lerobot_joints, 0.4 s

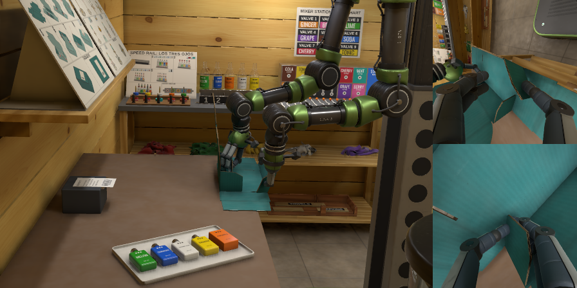R joints -21 6 74 -13 -95 -26, 486 -81 816, 31 21 -93, 60 72 36, 0, tips 0 1 141, 12 14 147, -12 11 147. L joints 9 -11 98 9 -88 -97, 386 147 882, 4 -76 -65, -3 65 -76, 55, tips 0 37 146, 12 -35 147, -12 -35 146. Torso joints 771. Base. Camera 629 1788 1422, -5 -96 -27, -100 4 3
{"right_j1.pos": -20.8, "right_j2.pos": 5.9, "right_j3.pos": 74.3, "right_j4.pos": -13.3, "right_j5.pos": -94.9, "right_j6.pos": -25.7, "right_grip.pos": 0, "right_thumb_x.pos": 0.0, "right_thumb_y.pos": 0.6, "right_thumb_z.pos": 140.9, "right_index_x.pos": 11.5, "right_index_y.pos": 13.7, "right_index_z.pos": 147.4, "right_middle_x.pos": -11.5, "right_middle_y.pos": 11.4, "right_middle_z.pos": 146.7, "left_j1.pos": 9.4, "left_j2.pos": -11.0, "left_j3.pos": 97.7, "left_j4.pos": 9.4, "left_j5.pos": -87.9, "left_j6.pos": -97.0, "left_grip.pos": 44, "left_thumb_x.pos": 0.0, "left_thumb_y.pos": 37.5, "left_thumb_z.pos": 145.7, "left_index_x.pos": 11.5, "left_index_y.pos": -35.3, "left_index_z.pos": 146.7, "left_middle_x.pos": -11.5, "left_middle_y.pos": -34.9, "left_middle_z.pos": 146.3, "t1.pos": 770.9, "forward.pos": 0.0, "left.pos": 0.0, "turn_left.pos": 0.0}

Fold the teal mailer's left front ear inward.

{"right_j1.pos": -20.8, "right_j2.pos": 6.8, "right_j3.pos": 71.8, "right_j4.pos": -13.3, "right_j5.pos": -94.3, "right_j6.pos": -25.6, "right_grip.pos": 0, "right_thumb_x.pos": 0.0, "right_thumb_y.pos": 24.6, "right_thumb_z.pos": 124.7, "right_index_x.pos": 11.5, "right_index_y.pos": -16.3, "right_index_z.pos": 131.9, "right_middle_x.pos": -11.5, "right_middle_y.pos": -15.6, "right_middle_z.pos": 132.5, "left_j1.pos": -5.9, "left_j2.pos": -6.3, "left_j3.pos": 93.8, "left_j4.pos": 8.5, "left_j5.pos": -87.8, "left_j6.pos": -90.9, "left_grip.pos": 44, "left_thumb_x.pos": 0.0, "left_thumb_y.pos": 36.9, "left_thumb_z.pos": 145.7, "left_index_x.pos": 11.5, "left_index_y.pos": -35.7, "left_index_z.pos": 146.8, "left_middle_x.pos": -11.5, "left_middle_y.pos": -35.3, "left_middle_z.pos": 146.4, "t1.pos": 770.2, "forward.pos": 0.0, "left.pos": 0.0, "turn_left.pos": 0.0}
